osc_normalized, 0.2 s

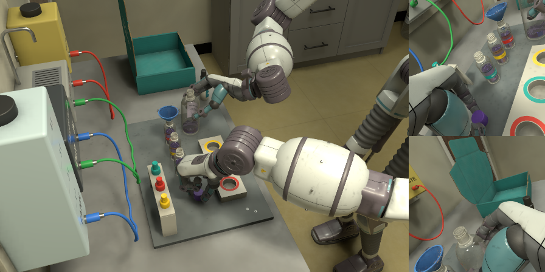R 649 -122 100, 83 9 -55, 12 -99 2, 46, tips 22 23 153, 30 90 155, 6 90 155. L 711 153 39, 0 0 -100, -75 66 0, 5, tips 21 -41 152, 23 -80 155, 9 -55 81. Base. Camera 890 853 901, -20 -71 -67, -96 29 -2

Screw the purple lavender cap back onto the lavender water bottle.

[0.000, 0.000, 0.000, 0.000, 0.000, 0.000, 0.48, 0.000, 0.000, 0.000, 0.000, 0.000, 0.000, 0.000, 0.000, 0.000, 0.003, -0.001, 0.203, -0.003, -0.001, 0.013, 1.00, -0.007, 0.066, 0.038, -0.020, -0.057, 0.032, 0.000, -0.007, -0.014, 0.000, 0.000, 0.000]
